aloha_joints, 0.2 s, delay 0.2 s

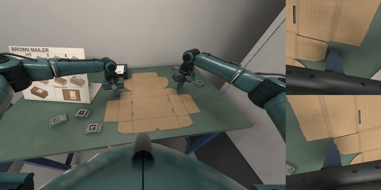R joints 79 35 -79 72 80 -91 29, 566 -230 39, 0 1 -100, -12 99 1, 0. L joints 94 31 -109 82 96 -74 57, 528 164 12, 0 0 -100, -14 99 0, 0. Torso joints 336. Base. Head 0 46. Camera 109 0 446, 70 0 -72, 0 -100 0
[1.633, 0.536, -1.900, 1.423, 1.672, -1.284, 0.998, 0.00, 1.373, 0.613, -1.378, 1.251, 1.403, -1.584, 0.500, 0.00, 0.336, 0.000, 0.000, 0.000, 0.001, 0.798]

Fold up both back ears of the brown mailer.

[1.623, 0.532, -1.903, 1.415, 1.668, -1.276, 0.997, 0.00, 1.326, 0.600, -1.385, 1.171, 1.374, -1.525, 0.435, 0.00, 0.336, 0.000, 0.000, 0.000, 0.001, 0.798]
